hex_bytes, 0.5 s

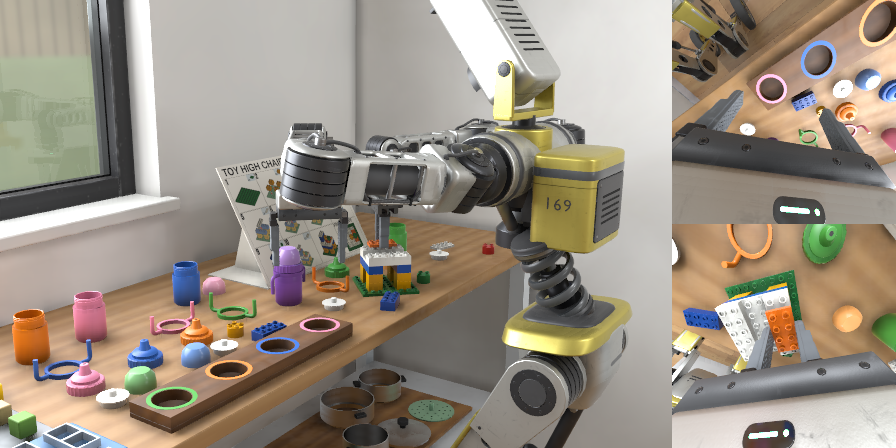R 103 444 1705, 0 100 0, -17 0 99, 31. L -50 375 1326, 0 100 0, -99 0 -17, 107. Base. Camera 545, 0 23 97, 100 0 0

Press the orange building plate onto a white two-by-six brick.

7F68008AD800800800FF0800800800800800800073800800800
